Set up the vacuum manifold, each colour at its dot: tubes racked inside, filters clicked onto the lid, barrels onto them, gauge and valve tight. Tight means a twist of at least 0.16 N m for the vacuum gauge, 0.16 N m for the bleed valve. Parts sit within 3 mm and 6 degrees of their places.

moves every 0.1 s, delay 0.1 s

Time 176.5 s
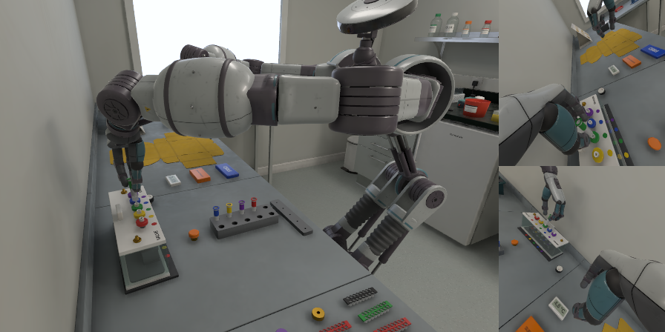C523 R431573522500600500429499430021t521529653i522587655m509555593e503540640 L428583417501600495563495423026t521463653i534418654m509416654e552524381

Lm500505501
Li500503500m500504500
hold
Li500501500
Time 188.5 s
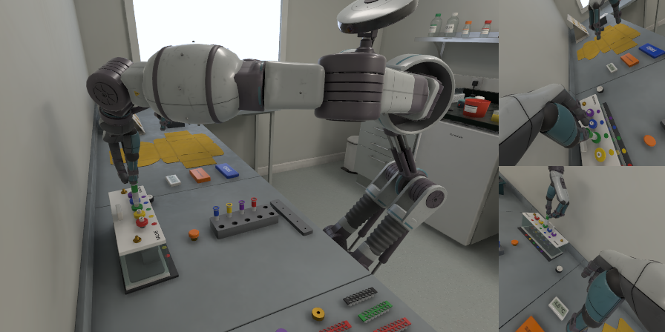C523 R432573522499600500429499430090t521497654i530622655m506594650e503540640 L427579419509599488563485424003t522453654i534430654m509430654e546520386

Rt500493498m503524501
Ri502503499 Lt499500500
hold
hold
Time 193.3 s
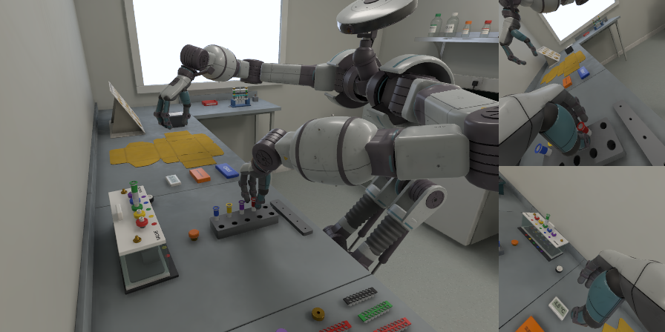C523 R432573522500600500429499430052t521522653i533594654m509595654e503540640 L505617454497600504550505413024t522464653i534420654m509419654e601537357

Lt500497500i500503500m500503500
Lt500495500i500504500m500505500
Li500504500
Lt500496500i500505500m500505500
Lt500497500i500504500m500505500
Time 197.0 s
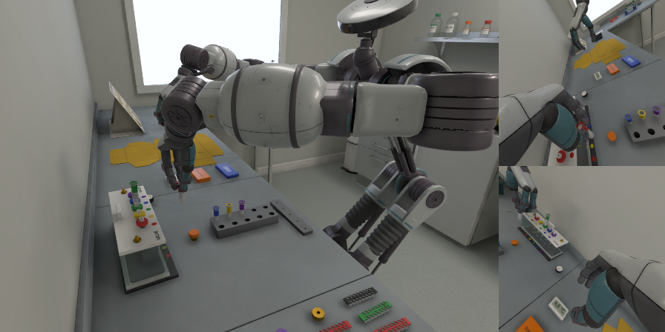C523 R432573522500600500429499430052t521522653i533594654m509595654e503540640 L456583416500600500565500424004t521455652i533430654m509432653e578525365

L458489469497495500500
L467497476498496500500
L478506484
L490507491
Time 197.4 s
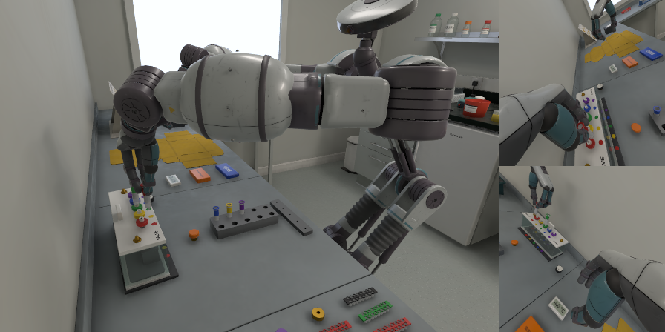C523 R431573522499600500429499430052t521522653i533594654m509595654e503540640 L440579403502600498569498428004t521455652i533430654m509432653e565524372

L497503497499499501500m500503499
Le502496500
hold
hold
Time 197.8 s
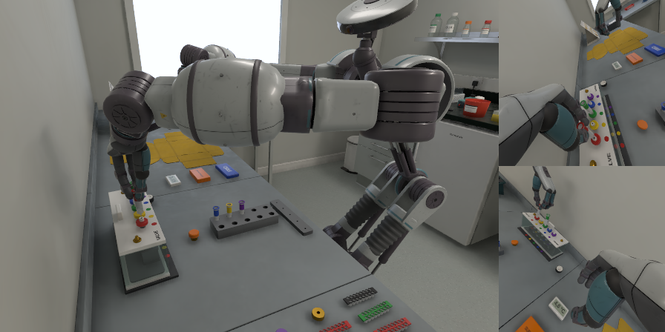C523 R432573522500600500429499430052t521522653i533594654m509595654e503540640 L437580401501600498570497429004t521455652i533430654m509431654e563524373

hold
hold
L500500499
L500500499
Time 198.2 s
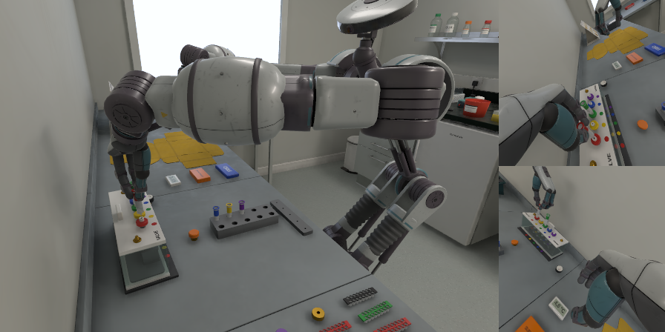C523 R431573522500600500429499430052t521522653i533594654m509595654e503540640 L437581401501600497570497429004t521455652i533430654m509431654e563524373

hold
hold
hold
L501502500499500499500
L502503500
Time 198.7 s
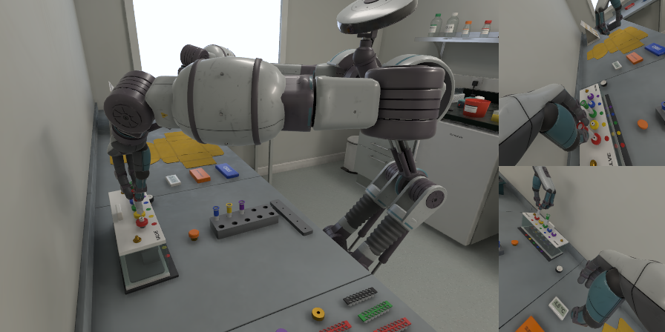C523 R432573522500600500429499430052t521522653i533594654m509595654e503540640 L437581401501600497570497429004t521455652i533430654m509431654e563524373

L500504500
L499504500
L499503500
L500502500
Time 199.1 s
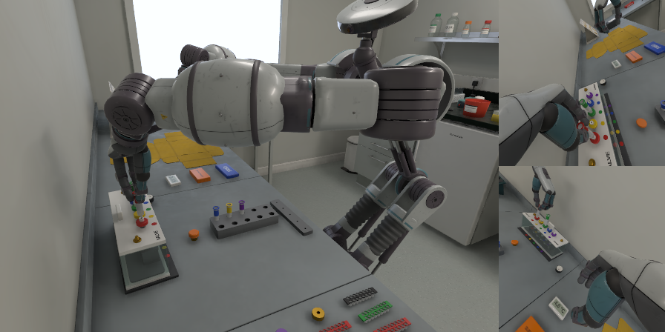C523 R432573522500600500429499430052t521522653i533594654m509595654e503540640 L437582401502600497570496429004t521455652i533430654m509431654e563524373

hold
hold
hold
Lt500495499i500503499m500502499
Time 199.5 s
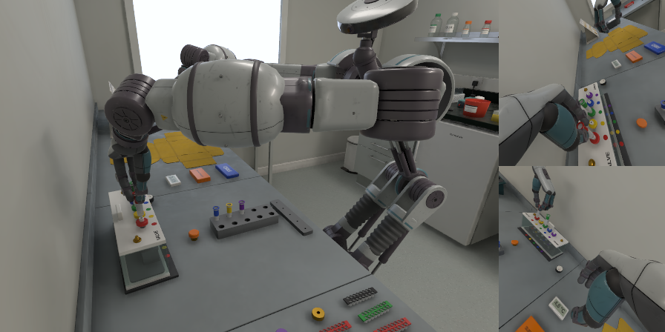C523 R432573522499600500429499430052t521522653i533594654m509595654e503540640 L437582401502600496570496429004t521455652i533430654m509431654e563524373

Lt500501500i500501500m500501500
Li500499500m500499500
hold
Lt500500499i500498500m500498500
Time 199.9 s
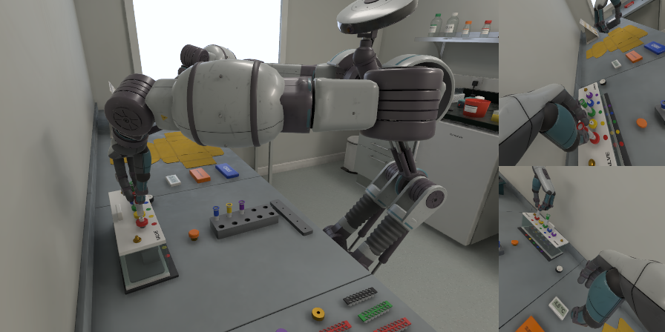C523 R432573522500600500429499430052t521522653i533594654m509595654e503540640 L437582401502600496570496429006t521457653i534429654m509431654e563524373

Lt500501500m500498500
Lt500505500i500494500m500494500
Lt500507501i499493500m500490501
Lt500505501
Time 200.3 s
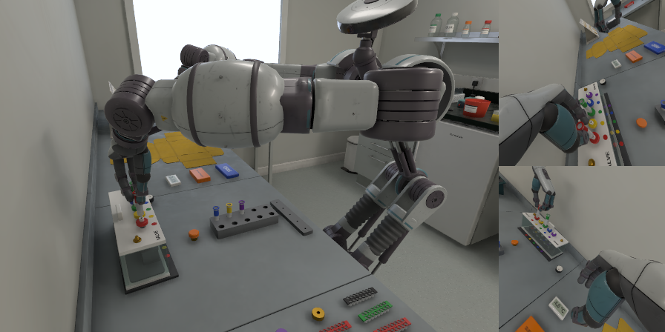C523 R432573522500600500429499430052t521522653i533594654m509595654e503540640 L437583401502600496570496429013t521459652i534425654m509427654e563524373

Li500497500m500496500
Li501500500
Lm500501500
hold
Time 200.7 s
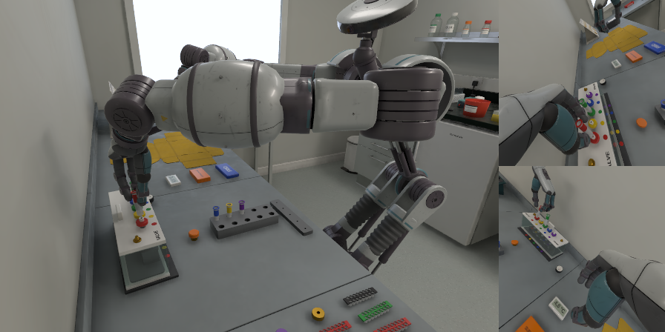C523 R432573522500600500429499430052t521522653i533594654m509595654e503540640 L437583401502600496570496429022t521463653i534421654m509421654e563524373

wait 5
L500498500
L500496500
L501495500501500501500
L501495500
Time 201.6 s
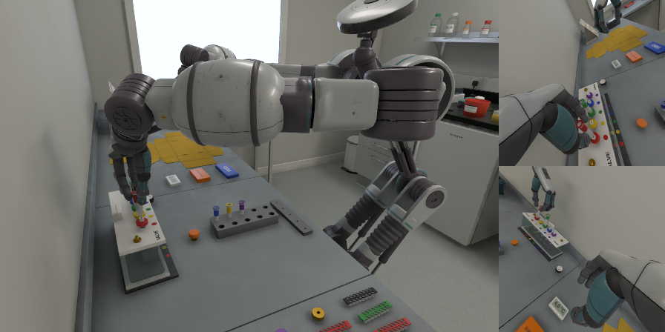C523 R432573522500600500429499430052t521522653i533594654m509595654e503540640 L437582401502600496570496429021t521463653i534422654m509421654e563524373

L501494499502500501500
L500494500
L500495500
L500496500501500501500
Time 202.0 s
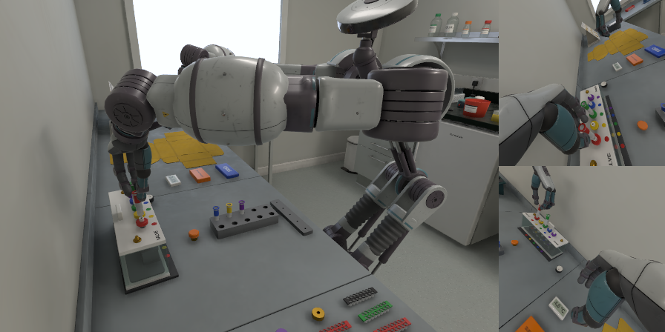C523 R432573522500600500429499430052t521522653i533594654m509595654e503540640 L437579401500600499570499429021t521463653i534422654m509421654e564524372

hold
hold
hold
Lt500496500i500503500m500503500
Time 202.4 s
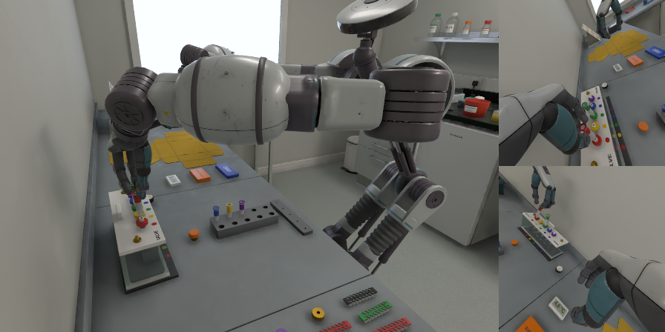C523 R432573522500600500429499430052t521522653i533594654m509595654e503540640 L437578401499600500570500429021t521463653i534422654m509421654e565524372

Lt500494500i500504500m500505500
Li500504500m500505500
Lt500495500i500504500m500505500
Lt500496500i500504500m500504500
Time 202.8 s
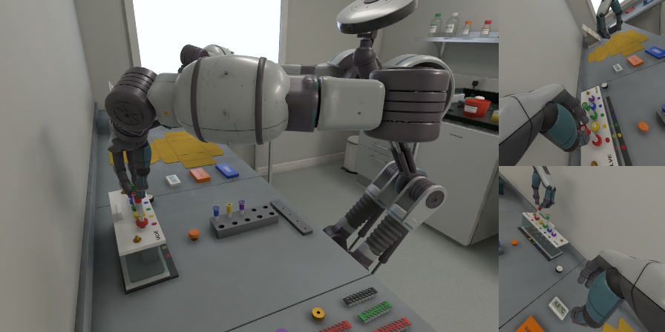C523 R432573522500600500429499430052t521522653i533594654m509595654e503540640 L437578401499600500570500429012t521458653i534425654m509425655e565524372

Lt500496499i499501500m500501499
L500500500t501494498i499501499m500501499
Lt501492498i499503499m500504499
Lt500494498
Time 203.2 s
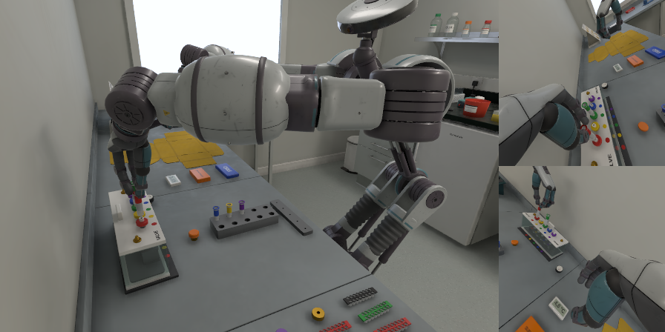C523 R432573522500600500429499430052t521522653i533594654m509595654e503540640 L437578401499600500570500429008t521455653i534426655m509427654e565524372

Lt500495499
Lt500496499
Lm500501499
Lt500497499
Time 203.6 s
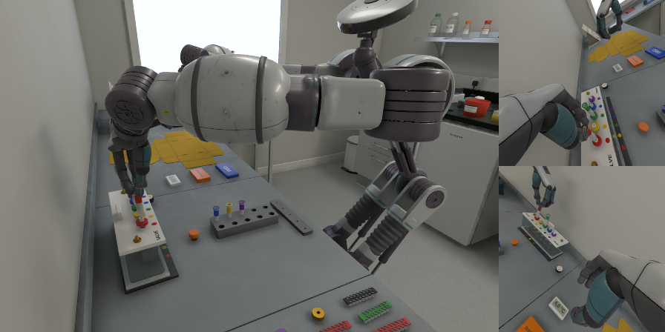C523 R432573523499600500429499430052t521522653i533594654m509595654e503540640 L437578401499600500570500429002t522452652i533429654m509430654e565524372

Lm500501499
hold
Li500502500
hold
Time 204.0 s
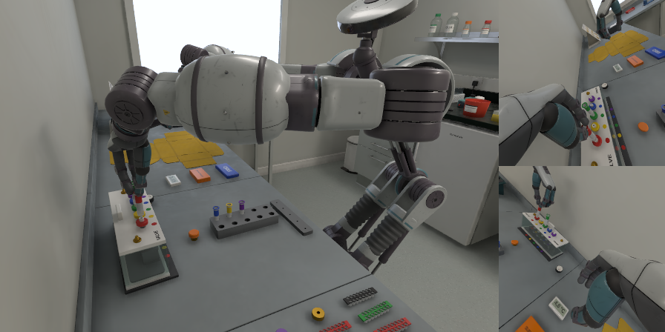C523 R432573522500600500429499430052t521522653i533594654m509595654e503540640 L437578401499600500570500429001t522451652i533429654m509430654e565524372

hold
L501501497502500502500
L502502494504500503500
L503505493503500503500t500497499
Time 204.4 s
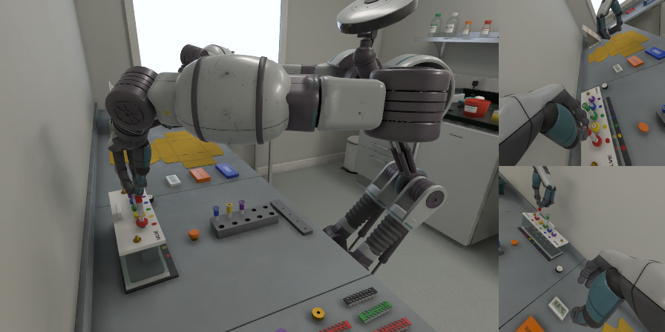C523 R432573523500600500429499430052t521522653i533594654m509595654e503540640 L437578401498600501570502429000t522451652i534430654m509430654e565525371

L502508495i499502499m500502499
L500512498t500496499e501501499
L498516499t501496499i499502499m500502499
L498519498t501495498m500502499
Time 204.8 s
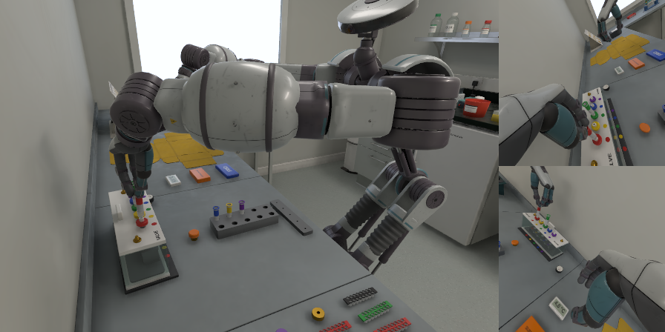C523 R432572523499600500429499430052t521522653i533594654m509595654e503540640 L438578399495600504570506429000t521449652i533431654m509432653e568526370

L498522497t501494498i500503499m500503499
L499523497
L499525497t501495499m500503499
L499525497t501495499i499502500
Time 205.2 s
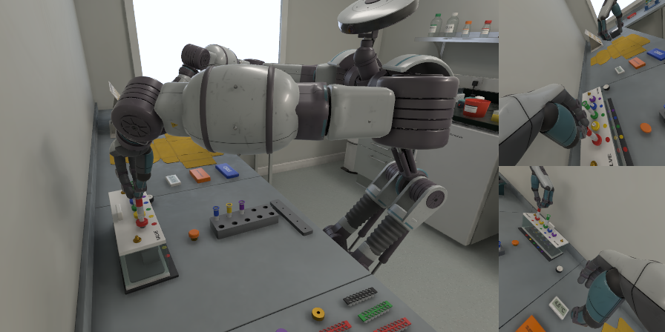C523 R432572523499600499429499430052t521522653i533594654m509595654e503540640 L438580399494600504570507429000t521446650i533432652m509433653e567527370

L499524497t502494499i499503500m500503499
L499519497t502493498m500504498
L499512497
L499506497t502492497i499504499
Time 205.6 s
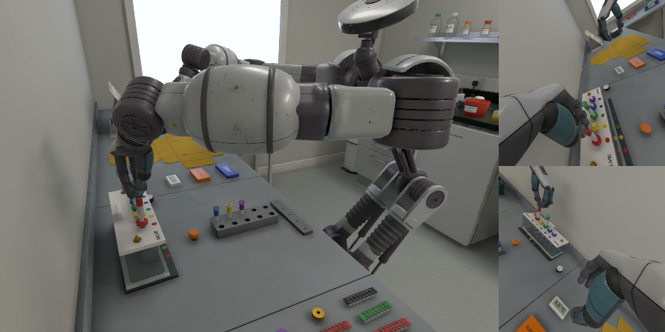C523 R432572523499600499429499430052t521522653i533594654m509595654e503541640 L438580400495600504570507429000t521445650i533432653m509433653e567527370

L500500498
L500499498t502490496i499505498m499505497
Le500494500
Lt502488495m499506497
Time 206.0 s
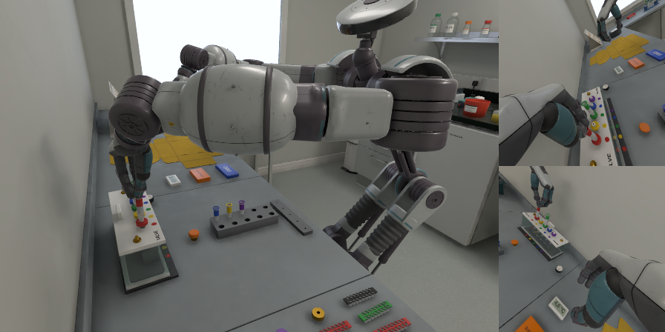C523 R431573522500600500429499430052t521522653i533594654m509595654e503541640 L438579399496600504570506429000t521445651i533432653m509433653e567527370

hold
L500499500t502487495i498506498m500506497
L500495500t502494497i499502499m500500499
L501491501t501508501i500494501m500492501
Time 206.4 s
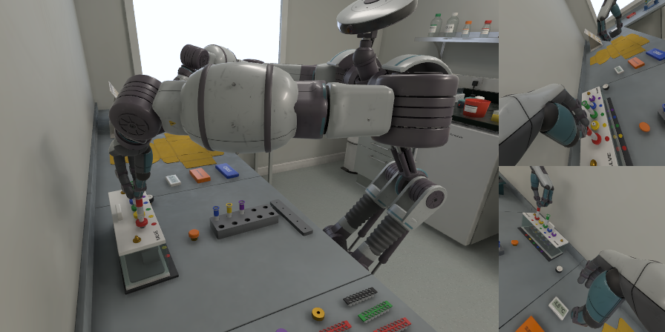C523 R432572522499600500429499430052t521522653i533594654m509595654e503540640 L438579399496600504570505429000t521445651i534432653m508435652e568526370

L507485506t500518502i501489501m500486502
L516485514t499519503i500489501m501487502
L527500523i500493501
L534516529e529503486
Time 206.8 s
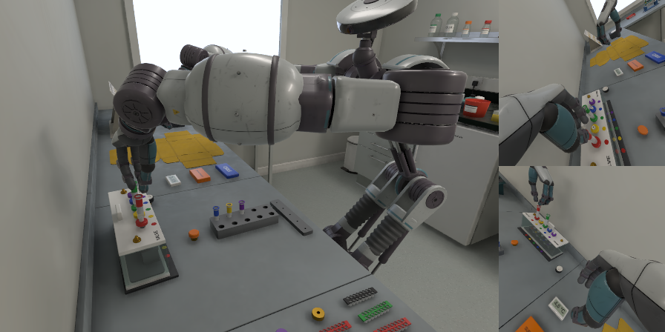C523 R431573522500600500429499430052t521522653i533594654m509595654e503540640 L441574402496600503570505429017t522459652i534422654m509422654e570524369

L538525532e531505486
L538525532e528506488
L539527533501500499500e525507490
L538524533e524506491
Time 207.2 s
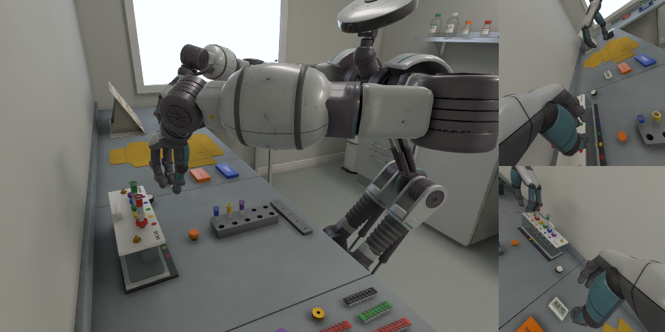C523 R432573522500600500429499430052t521522653i533594654m509595654e503540640 L456583414495600502570505429024t521464653i534419655m509419654e583526363

L539523533e522508492
L539524533e521508493
L539525533e519507494
L538525532e517507495
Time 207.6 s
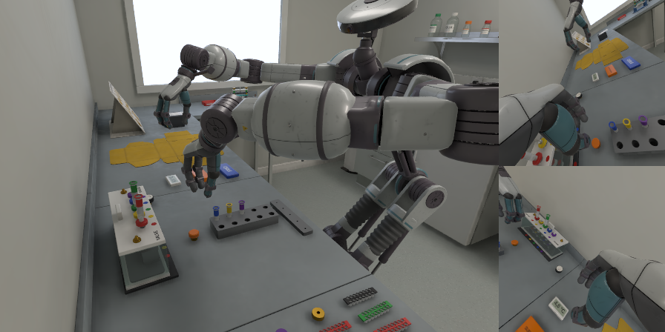C523 R432572522500600500429499430052t521522653i533594654m509595654e503540640 L472593429496600503571505429024t521464653i534419655m509419654e593529360

L538525532e515507495
L538524532e513506496
L534521529e510506498
L529518525501501499500e507505498
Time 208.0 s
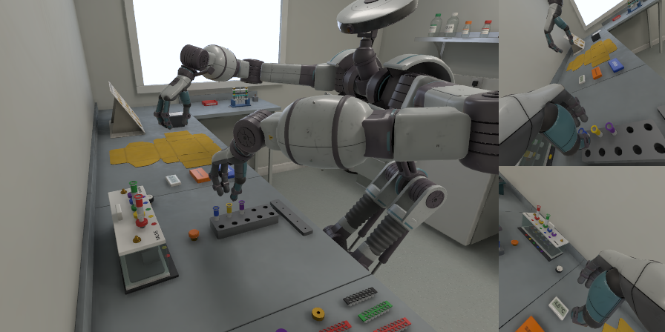C523 R431573522500600500429499430052t521522653i533594654m509595654e503540640 L488603442495600503571505430024t521464653i534419655m509419654e599531358

L516511515
L505505505
hold
hold
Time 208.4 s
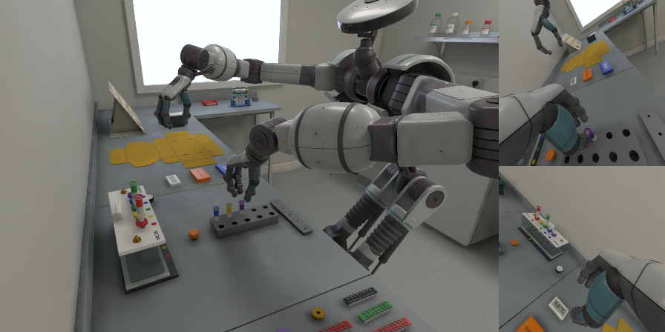C523 R432572522499600500429499430052t521522653i533594654m509595654e503540640 L496608449496600503570505429024t521464653i534419655m509419654e601533357

hold
hold
L501508499
L501517499500499501500
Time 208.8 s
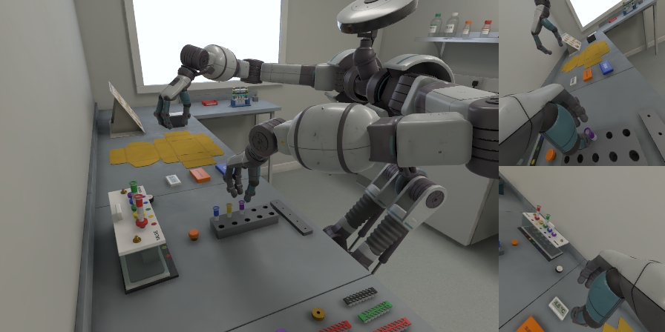C523 R432573522500600500429499430052t521522653i533594654m509595654e503540640 L496608449496600503570505429024t521464653i534419655m509419654e601533357

L501521500
L500518500
L500511500
hold
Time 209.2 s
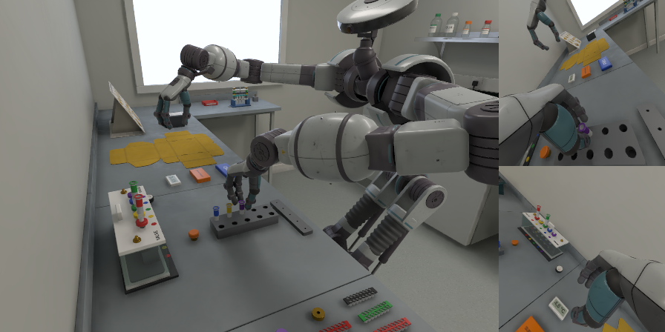C523 R432573522500600500429499430052t521522653i533594654m509595654e503540640 L496616449496600503571506430024t521464653i534419655m509419654e600535357

hold
hold
Lt500496500i500504500m500504500
Lt500494500i500506500m500505500
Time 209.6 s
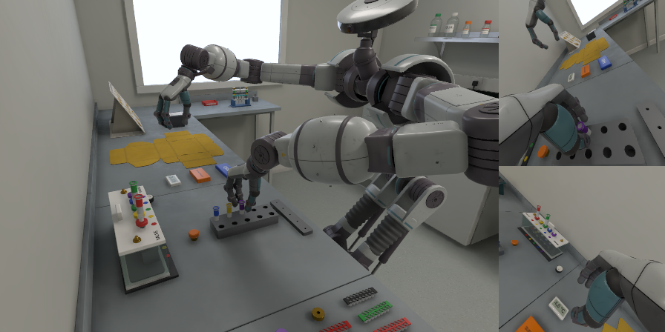C523 R432573522499600500429499430052t521522653i533594654m509595654e503540640 L496617449495600503571506430024t521464653i534420655m509420654e600535357

Li500506500m500505500
Lt500495500i500506500m500505500
Lt500496500i500506500m500505500
Lt500496500i500506500m500505500
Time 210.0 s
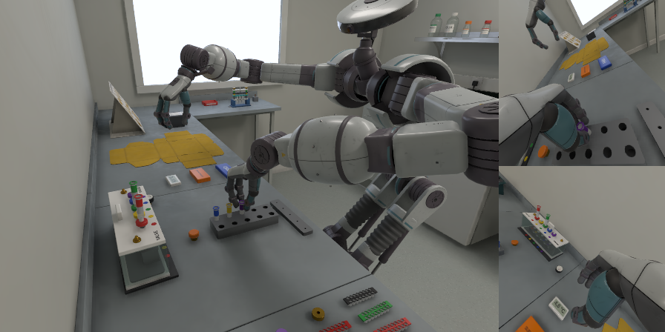C523 R432573522500600500429499430052t521522653i533594654m509595654e503540640 L496617449495600503571506430011t521458653i534427655m509426655e600535357

Lt500496500i500507500m500505500
Lt500498499i500502499m500501499
Lt501494498i499503498m499502498
Lt501489496i498504497m499504497
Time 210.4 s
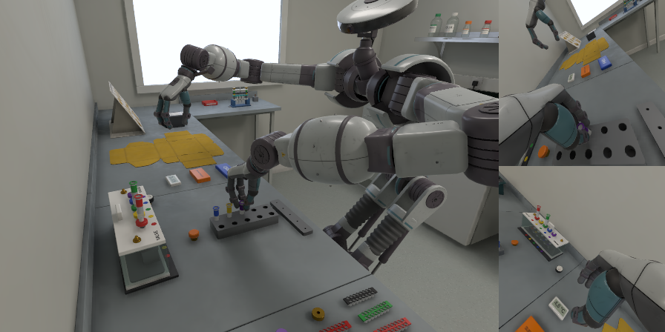C523 R432573522500600500429499430052t521522653i533594654m509595654e503540640 L496617449495600503571506430007t521457654i534431655m510429655e600535357

L500498500t501488496i498506498m499505498
L500493500i499506498
L500486500
L500480500t501491497
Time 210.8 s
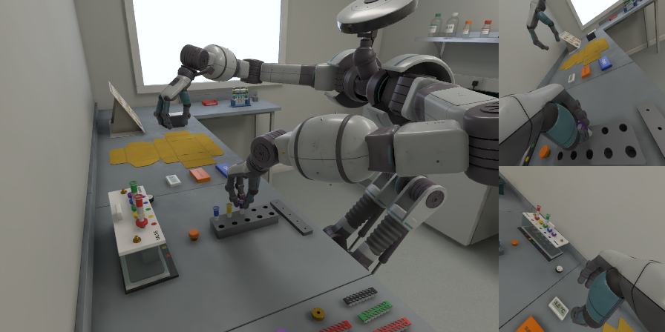C523 R431573522500600500429499430052t521522653i533594654m509595654e503540640 L496615449495600503571506430004t522454652i534431655m509430654e601535357

L500479500e504493499
L499482500e501492500
L499488500
hold
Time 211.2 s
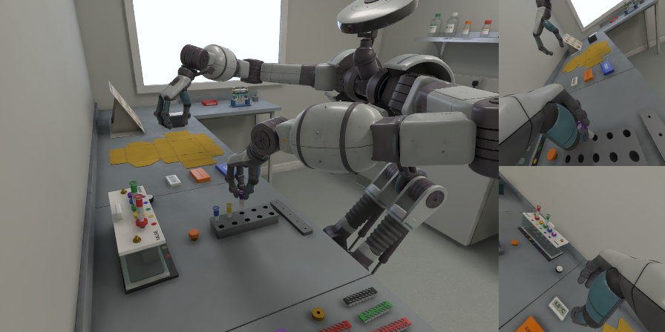C523 R432573522500600500429499430052t521522653i533594654m509595654e503540640 L496607449495600503571506430003t522454652i534431655m509430654e602533357

hold
hold
hold
L496487499
L490474498
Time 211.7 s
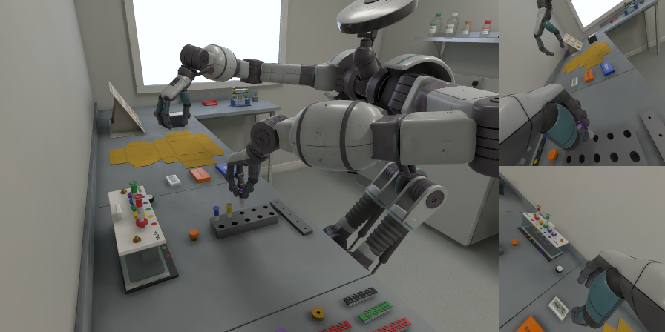C523 R432573522500600500429499430052t521522653i533594654m509595654e503540640 L496606449495600503571506430003t522454652i534431655m509430654e602532357

L476472496
L462478494499499499500e473486507
L453484492498498499500e465486510
L451487491498498499500e464486512
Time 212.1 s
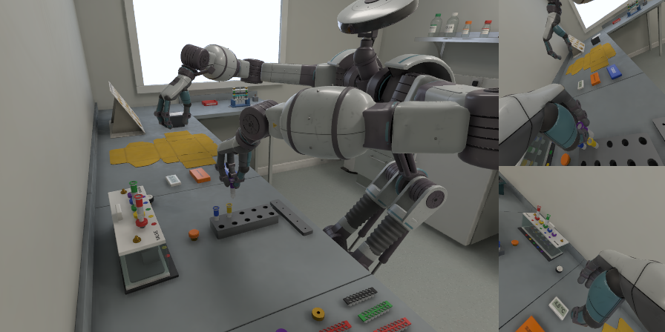C523 R432572522499600500429499430052t521522653i533594654m509595654e503540640 L487596447496600503571505430003t522454652i534431655m509430654e596529359

L451488491e464490513
L452486491498499500500e465490514
L453487491498498500500e466491515
L452488491498498500500e466494516
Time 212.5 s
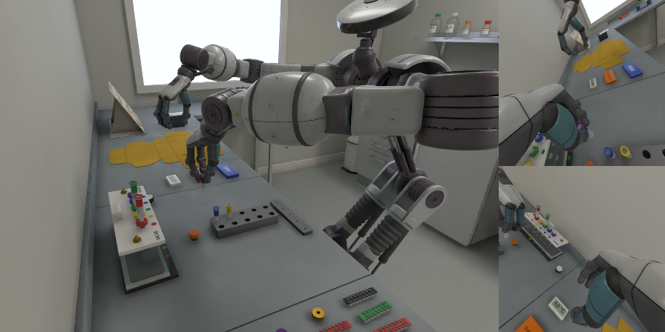C523 R431572522499600500429499430052t521522653i533594654m509595654e503540640 L466590443498600501573502431003t522454652i534431655m509430654e581524364

L451488491e465494518
L452488491498498500500e467492519
L452488490e465495521
L452487491498498501500t500491498i498506498e466496522
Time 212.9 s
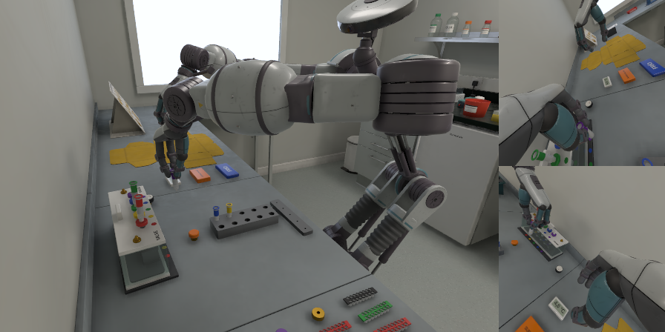C523 R431573522499600500429499430052t521522653i533594654m509595654e503540640 L446585439499600499574500433003t522454652i534431655m509430654e566521372

L452487491498498501500e466496524
L454489492498499500500e466498526
L463497493498499500500
L474503495498499501500
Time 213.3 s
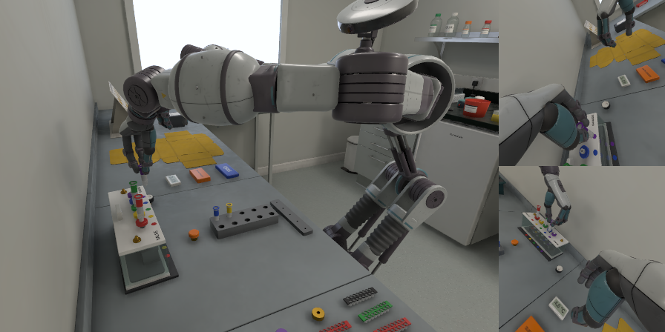C523 R432573522500600500429500430052t521522653i533594654m509595654e503540640 L426580436500600498575499434004t521454653i533431655m509430654e551520382

L488505496
hold
hold
hold
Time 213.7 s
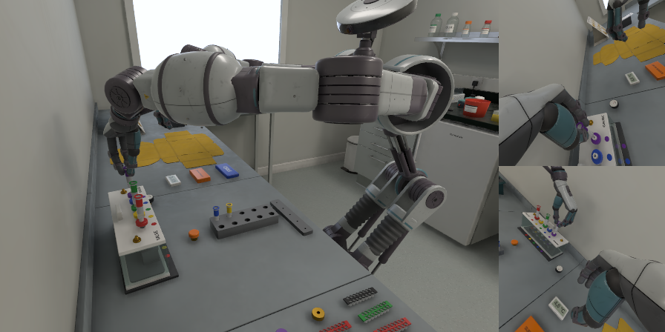C523 R431573522500600500429499430052t521522653i533594654m509595654e503540640 L419581434499600496576498435004t521454653i533431655m509430654e545521386

L500501501499500500500
L500503501499500499500
L500504500
L499504499
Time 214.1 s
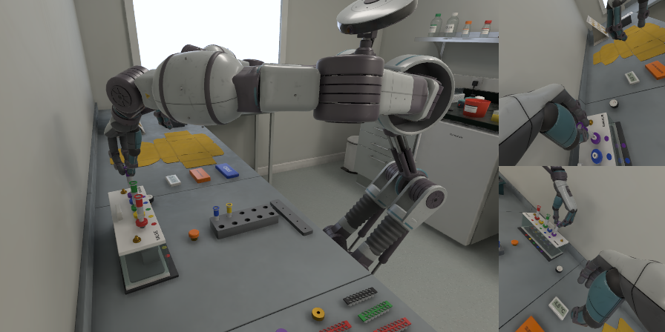C523 R432573522500600500429499430052t521522653i533594654m509595654e503540640 L420581434500600495576497435004t521454653i533431655m509430654e545521386

L499503500
hold
hold
hold
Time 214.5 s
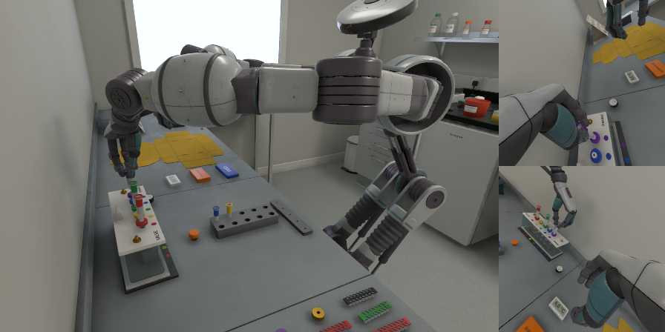C523 R432573522500600500429499430052t521522653i533594654m509595654e503540640 L419582434500600495576497435004t521454653i533431655m509430654e545522387

Lt500495499i500503499m500502499
Lt501500500i500501500m500501500
Lt500501500i500499500m500499500
Lm500499500
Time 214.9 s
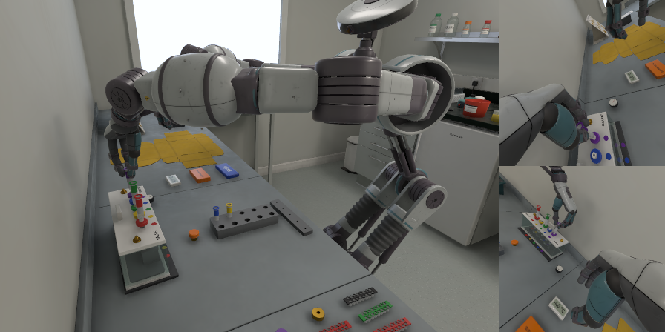C523 R432573522500600500429499430052t521522653i533594654m509595654e503540640 L419582434500600495576497435005t521455653i534431655m509429654e545522387

Lt500501500i500499500m500498500
Li500498500
Lt500505500i499494500m500494500
Lt500507500i500490500m500492500
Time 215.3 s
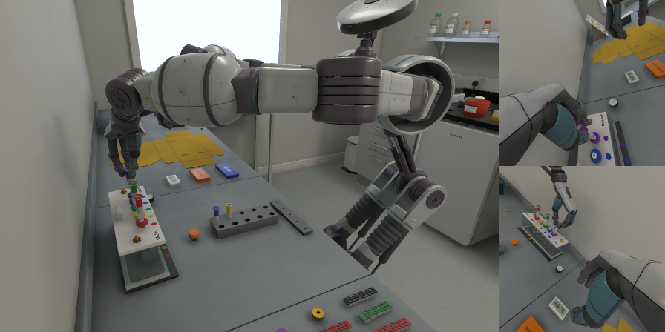C523 R432573522500600500429499430052t521522653i533594654m509595654e503540640 L419582434500600495576497435008t521457653i534429655m509428654e545522387

Lt500505500i500490499m500491500
Li500496500m500497500
Lm500501500
Li500502500
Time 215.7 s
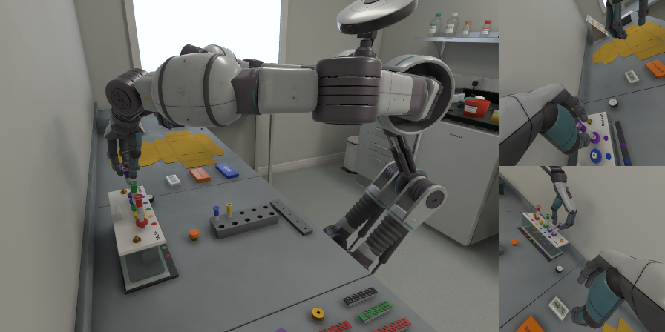C523 R432573522500600500429499430052t521522653i533594654m509595654e503540640 L419582434500600495576497435023t521462653i533419654m509419654e545522387

hold
hold
L501498499
L501496499501500500500
